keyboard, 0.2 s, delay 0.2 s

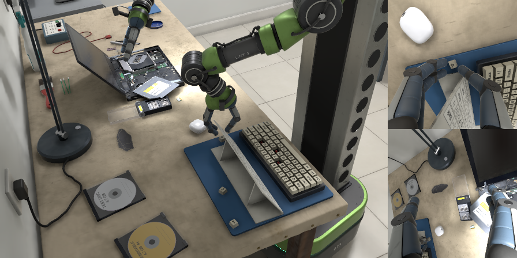R -265 602 1118, -42 83 -38, -18 33 93, 126, tips 0 -75 146, 12 74 147, -12 74 147. L 28 773 912, -2 100 1, 100 2 3, 20, tips 0 20 146, 12 -18 146, -12 -18 146. Base. Camera 824, -5 64 76, 100 7 0

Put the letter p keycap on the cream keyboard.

-
